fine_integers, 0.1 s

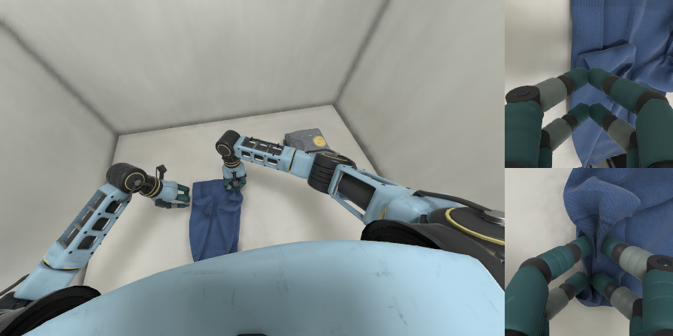R 412 -3 837, -22 0 -98, 0 100 0, 0, tips 18 -2 131, 19 15 131, -19 9 130, -19 -8 129. L 365 191 890, 0 -31 -95, 1 -95 31, 0, tips 19 6 130, 19 -7 131, -19 -6 130, -19 8 130. Base. Camera 119 -12 1480, 49 -10 -87, -19 -98 0
41240,-311,83737,27,-29244,-71,0,1826,-159,13139,1857,1454,13108,-1857,889,12970,-1857,-811,12939,36541,19118,89046,28294,127,29,0,1870,586,13017,1857,-720,13063,-1857,-556,13030,-1857,757,13048,0,0,0

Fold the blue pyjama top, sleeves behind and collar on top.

41184,-606,85177,19,-29490,17,0,1831,2847,10928,1857,-3105,9520,-1857,160,12679,-1857,-141,12620,36547,19130,89035,28309,128,30,0,1870,393,12982,1857,-447,12881,-1857,-150,12921,-1857,413,12922,1,-3,0
